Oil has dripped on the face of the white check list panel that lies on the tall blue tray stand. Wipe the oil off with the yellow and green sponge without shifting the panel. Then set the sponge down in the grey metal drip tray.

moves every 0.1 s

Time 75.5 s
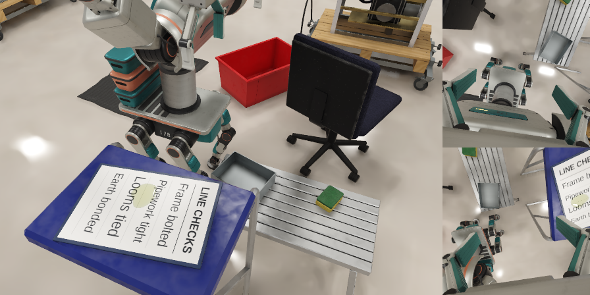C543 R492593430500600500459500409144e423562463 L539608548500600500459500409144e574576617

R500500500500500500488
R494502504499498497500
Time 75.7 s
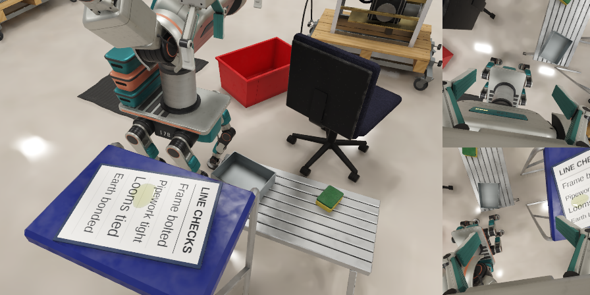C543 R492593430500600500459500409136e423562463 L539608548500600500459500409144e574576617

R484506510498495492477
R474509517497491487500
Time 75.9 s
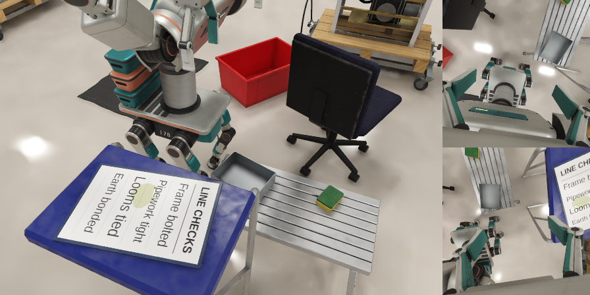C543 R489594432505600498463501407120e418565463 L539608548500600500459500409144e574576617

R468511523497488483500e438556482
R468513526496485481488
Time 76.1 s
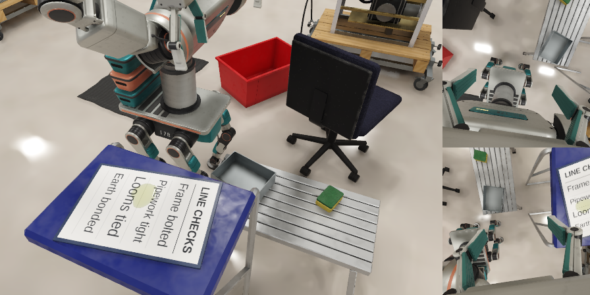C543 R483596436517599497470502405116e407573460 L539608548500600500459500409144e574576617

R471513529496483481500
R475513530496483482487
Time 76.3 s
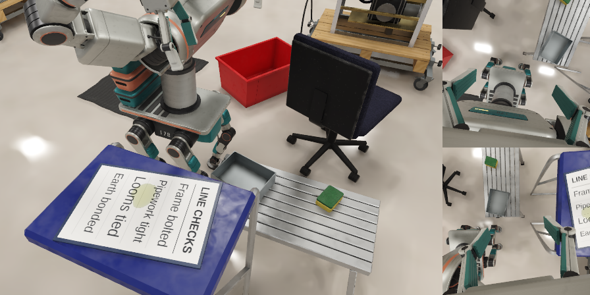C543 R479598441529596496480502402104e398586456 L539608548500600500459500409144e574576617

R479511532497482482500
R483511534497481483500e478561488
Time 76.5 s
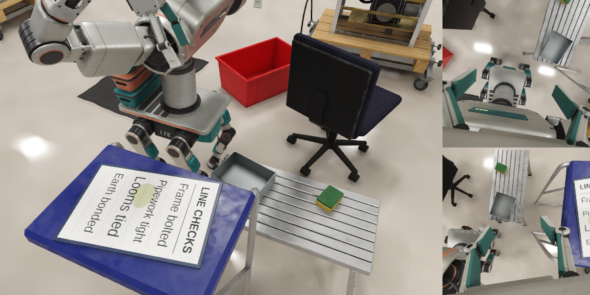C543 R476600445537593497488502401096e392598454 L539608548500600500459500409144e574576617

R488511535497479483488e484557490
R494511539496477483500e489552493
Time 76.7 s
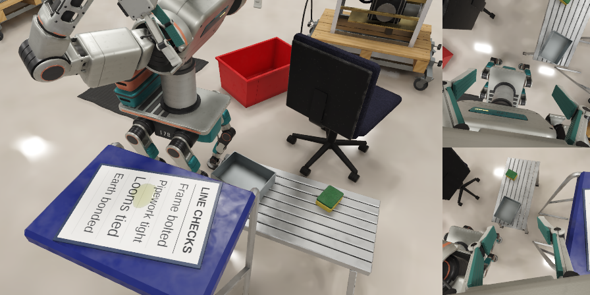C543 R473602453550587501503499400084e388609452 L539608548500600500459500409144e574576617

R501510542495474483500e494548492
R509511544494473484500
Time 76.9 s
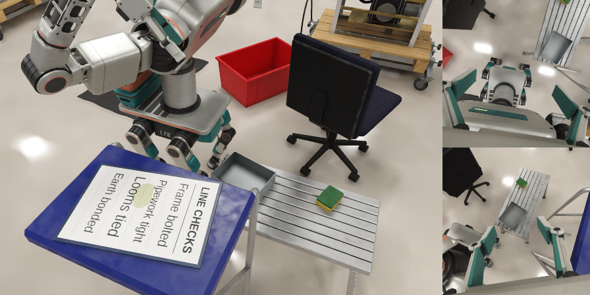C543 R473604460558581506518495402084e387618451 L539608548500600500459500409144e574576617

R518511544494472486500
R526512544494472488500
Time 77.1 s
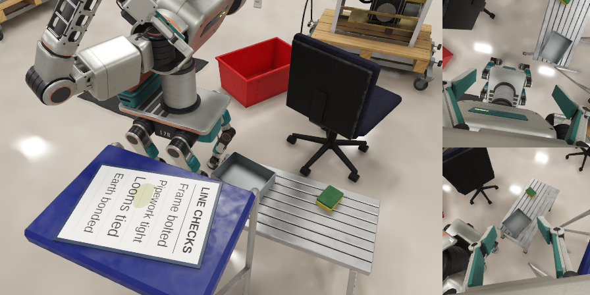C543 R477606468563576513533488406084e388624448 L539608548500600500459500409144e574576617

R535513542493472491500
R543514539492473495500e543503467
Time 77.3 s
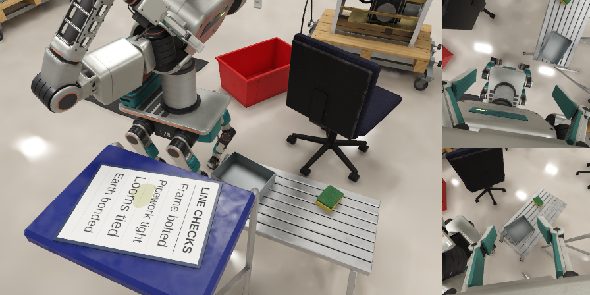C543 R483608475564574520548482414084e392627444 L539608548500600500459500409144e574576617

R549516535491474499500e565495458
R555520530490476504500
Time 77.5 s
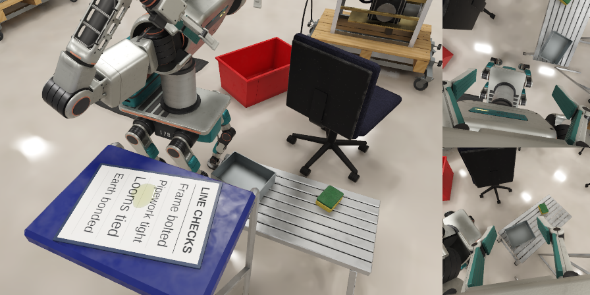C543 R491611481561575525560477423084e403627437 L539608548500600500459500409144e574576617

R559524524490478508500
R561529517491481511500
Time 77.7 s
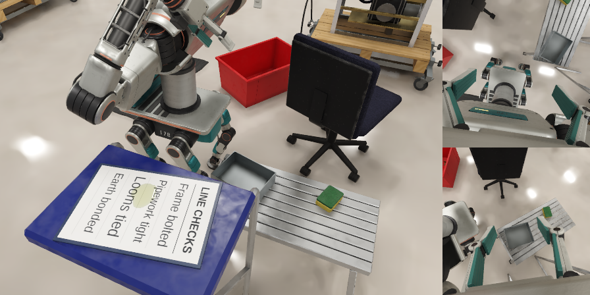C543 R502616485553580528571477433084e420625429 L539608548500600500459500409144e574576617

R561534511492484512500
R561539505493487512500
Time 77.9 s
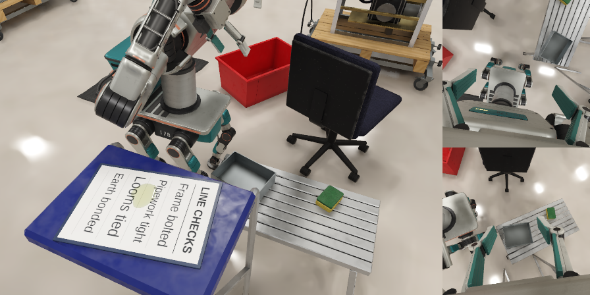C543 R510620486546584529577479440084e438625424 L539608548500600500459500409144e574576617

R560544500494490512500
R558548495494493512500
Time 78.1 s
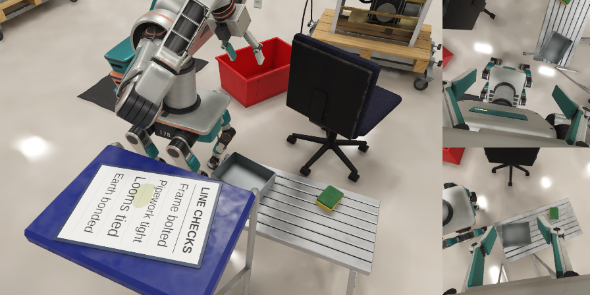C543 R523629487535589528584484448084e451625424 L539608548500600500459500409144e574576617

R556551490495495511500
R554553487496498509500
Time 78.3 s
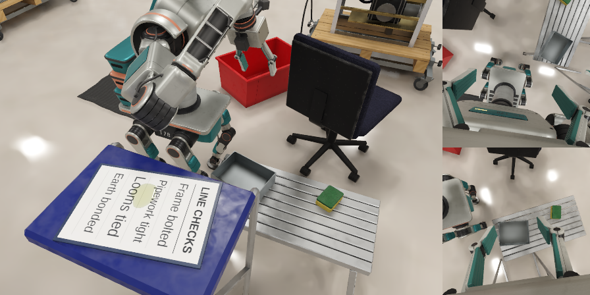C543 R530636486529592527586487450084e460627424 L539608548500600500459500409144e574576617

R553555485497499508500
R551557483497501507500
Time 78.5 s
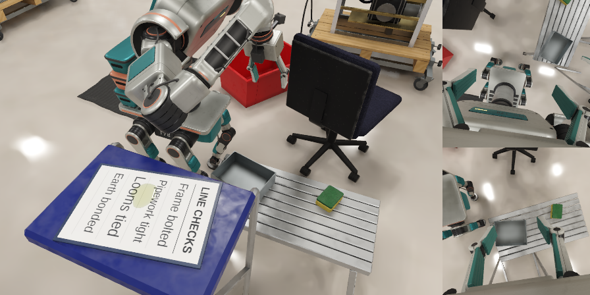C543 R542647483522594526587492452084e467629425 L539608548500600500459500409144e574576617

R550558482498502506500e525516505
R548559480498503505500
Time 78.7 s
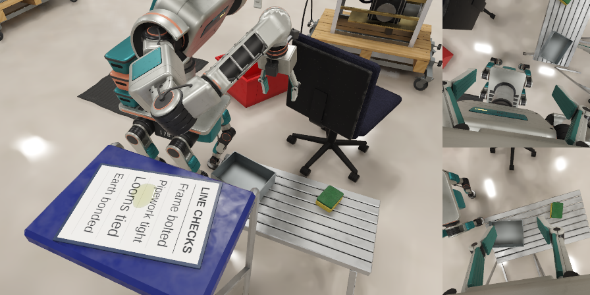C543 R548655481519595525587495452084e472632426 L539608548500600500459500409144e574576617

R547559479499504504500
R546560478499504503500
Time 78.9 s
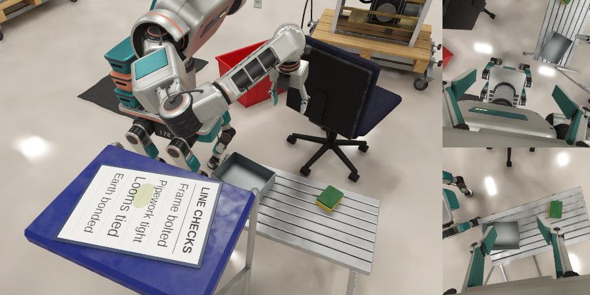C543 R556665478517596524587497450084e476635427 L539608548500600500459500409144e574576617

R545561478499505502500
R544561477499505502500
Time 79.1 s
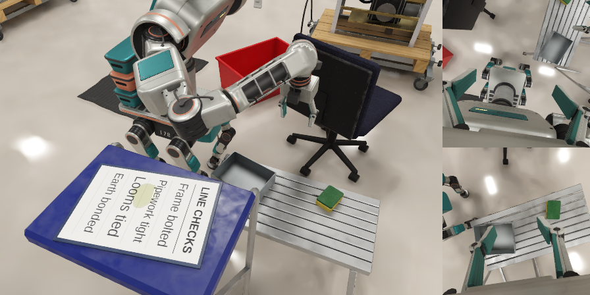C543 R564675475515596523586499449084e481639429 L539608548500600500459500409144e574576617

R543561476499505501500
R543562476499506501500
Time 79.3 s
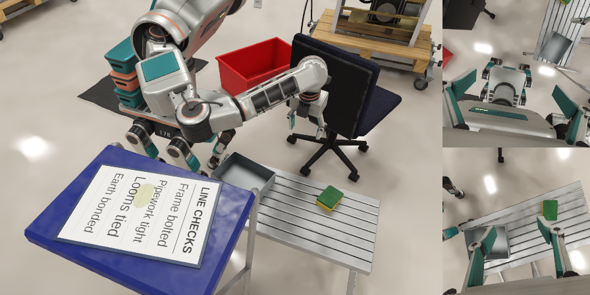C543 R574688470514596523584501446084e485643431 L539608548500600500459500409144e574576617

R542563475499507500500
R542563475499507500500
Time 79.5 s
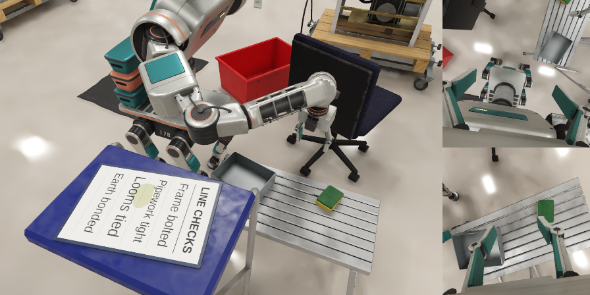C543 R581699466514597522582501443084e490648434 L539608548500600500459500409144e574576617

R541563475500507499500
R540563475500507498500
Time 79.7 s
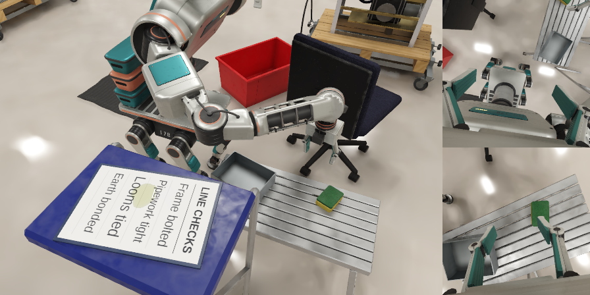C543 R587707464514597522581502441084e495652437 L539608548500600500459500409144e574576617

R538561474500508498500
R534556476500507498500
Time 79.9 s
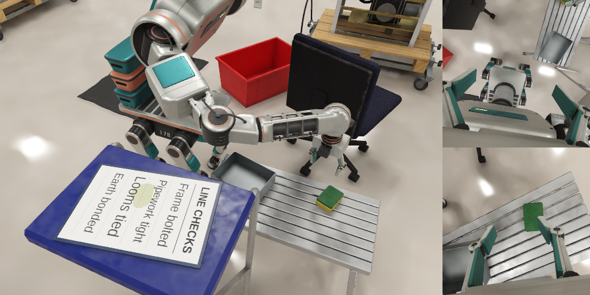C543 R595720459515596522578502437084e499657441 L539608548500600500459500409144e574576617

R528547479500507498500
R522536483
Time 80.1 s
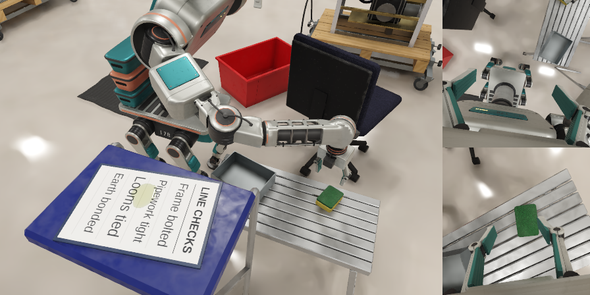C543 R599726457516596522576502436084e504660446 L539608548500600500459500409144e574576617

R515526487499504498500
R508515491
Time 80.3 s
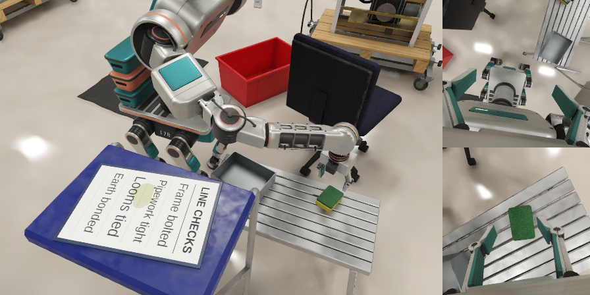C543 R603732454518596521575501434084e507662449 L539608548500600500459500409144e574576617

R503507495499502499500
hold
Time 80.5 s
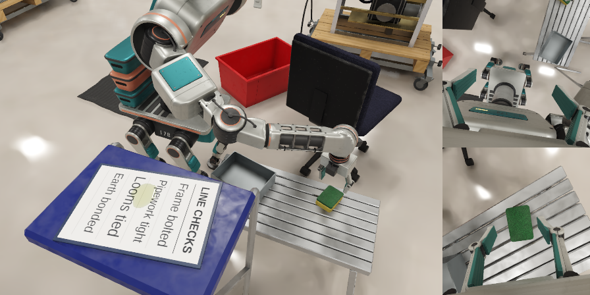C543 R603733454518596521574500433084e508662450 L539608548500600500459500409144e574576617

hold
hold
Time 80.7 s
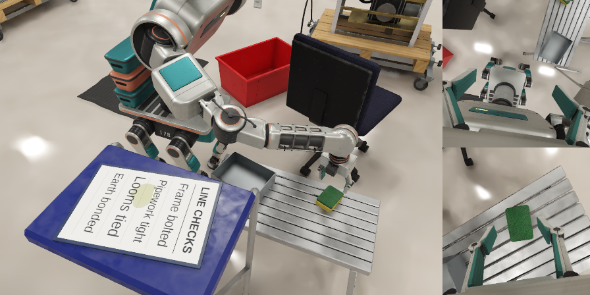C543 R603733454518596521574500433084e508662450 L539608548500600500459500409144e574576617

hold
hold
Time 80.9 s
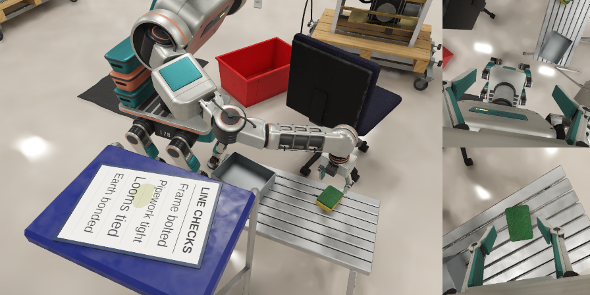C543 R603733454518596520574500433084e507662450 L539608548500600500459500409144e574576617

R500499499
hold
